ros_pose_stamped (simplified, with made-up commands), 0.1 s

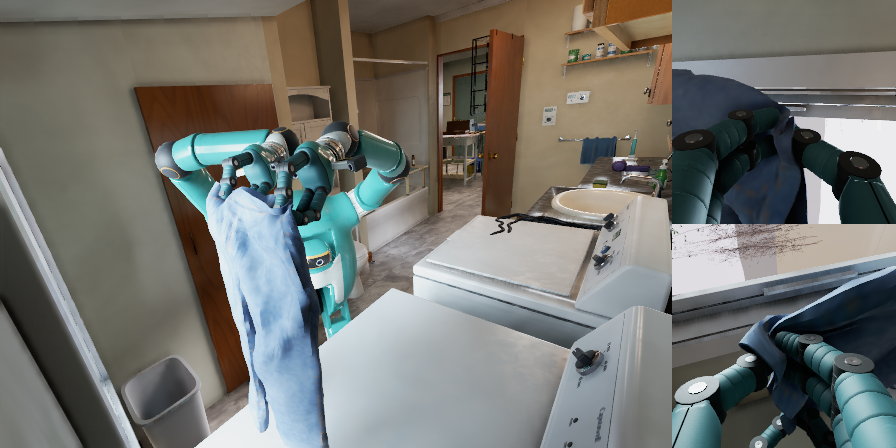R 566 -182 492, 83 -51 -24, -13 23 -96, 0, tips 0 -10 146, 12 1 147, -12 3 147. L 678 -110 491, 76 -60 -25, 12 -24 96, 0, tips 0 3 145, 12 -11 146, -12 -9 145. Base. Camera 1078 -143 598, -91 23 -34, 28 95 -11
right_pose: {position: {x: 0.5659, y: -0.1817, z: 0.4924}, orientation: {x: -0.340, y: 0.709, z: -0.520, w: 0.334}}
right_gripper: {position: 0.0000}
right_thumb: {thumb_x: 0.0000, thumb_y: -0.0099, thumb_z: 0.1459}
right_index: {index_x: 0.0115, index_y: 0.0011, index_z: 0.1470}
right_middle: {middle_x: -0.0115, middle_y: 0.0026, middle_z: 0.1475}
left_pose: {position: {x: 0.6782, y: -0.1103, z: 0.4909}, orientation: {x: 0.730, y: 0.305, z: 0.300, w: 0.534}}
left_gripper: {position: 0.0000}
left_thumb: {thumb_x: 0.0000, thumb_y: 0.0027, thumb_z: 0.1451}
left_index: {index_x: 0.0115, index_y: -0.0108, index_z: 0.1456}
left_middle: {middle_x: -0.0115, middle_y: -0.0094, middle_z: 0.1453}
base: {forward: 0.0000, left: 0.0000, turn_left: 0.000}

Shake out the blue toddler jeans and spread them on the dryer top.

right_pose: {position: {x: 0.5699, y: -0.1910, z: 0.5028}, orientation: {x: -0.346, y: 0.692, z: -0.534, w: 0.341}}
right_thumb: {thumb_x: 0.0000, thumb_y: 0.0170, thumb_z: 0.1303}
right_index: {index_x: 0.0115, index_y: -0.0203, index_z: 0.1347}
right_middle: {middle_x: -0.0115, middle_y: -0.0199, middle_z: 0.1349}
left_pose: {position: {x: 0.6841, y: -0.1182, z: 0.5013}, orientation: {x: 0.708, y: 0.320, z: 0.320, w: 0.542}}
left_thumb: {thumb_x: 0.0000, thumb_y: -0.0222, thumb_z: 0.1287}
left_index: {index_x: 0.0115, index_y: 0.0077, index_z: 0.1371}
left_middle: {middle_x: -0.0115, middle_y: 0.0083, middle_z: 0.1370}
